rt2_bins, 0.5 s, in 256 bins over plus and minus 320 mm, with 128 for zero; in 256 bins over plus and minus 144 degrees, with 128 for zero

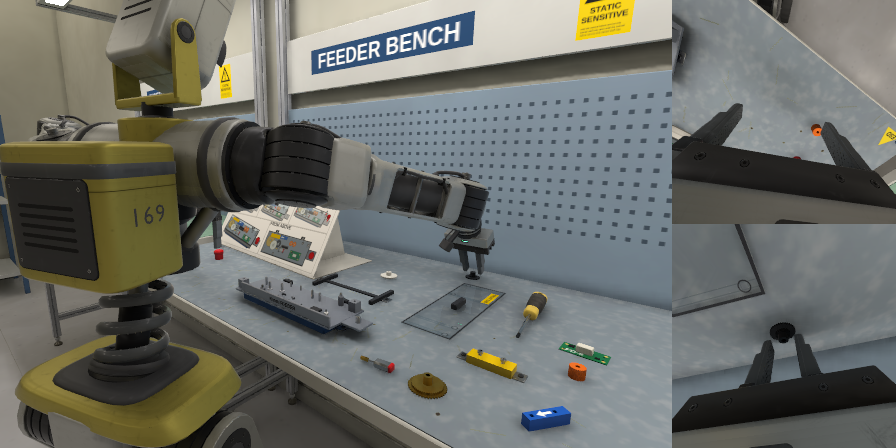R 650 -431 30, 41 -15 -90, 35 94 0, 30. L 378 251 102, 0 0 -100, 0 100 0, 110. Base. Camera -381 -443 343, 91 36 -20, 37 -93 0

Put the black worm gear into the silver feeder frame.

0 128 128 127 128 128 128 254 128 128 128 128 128 128 0 128 128 128
